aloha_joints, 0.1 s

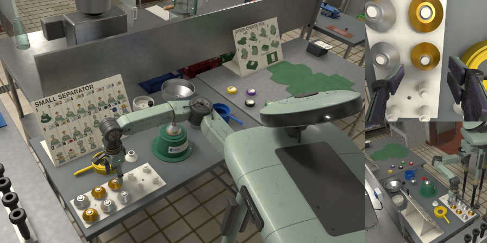R joints -16 104 -90 89 -76 91 -8, 490 483 77, 0 -1 -100, 92 39 0, 67. Torso joints 605. Base. Camera -403 522 1130, 72 -25 -65, -26 -96 8
[-0.275, 1.814, -1.562, 1.560, -1.325, 1.589, -0.137, 0.56, 0.605, 0.000, 0.000, 0.000]

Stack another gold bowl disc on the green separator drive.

[-0.284, 1.809, -1.566, 1.557, -1.332, 1.580, -0.132, 0.56, 0.605, 0.000, 0.000, 0.000]
